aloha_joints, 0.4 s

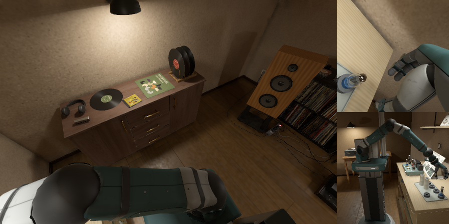R joints -77 48 83 10 -19, 209 672 1027, 21 1 -98, -4 100 0, 48, tips 15 15 124, 22 78 125, 4 79 126. Torso joints 755. Base. Camera 13 143 1704, 61 -26 -75, -39 -92 0
[-1.348, 0.839, 1.445, 0.180, -0.337, 0.50, 0.015, 0.015, 0.124, 0.022, 0.078, 0.125, 0.004, 0.079, 0.126, 0.755, 0.000, 0.000, 0.000]

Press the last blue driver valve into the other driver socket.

[-1.349, 0.838, 1.446, 0.180, -0.337, 0.50, 0.015, 0.015, 0.124, 0.021, 0.078, 0.125, 0.004, 0.079, 0.126, 0.755, 0.054, 0.000, -0.014]
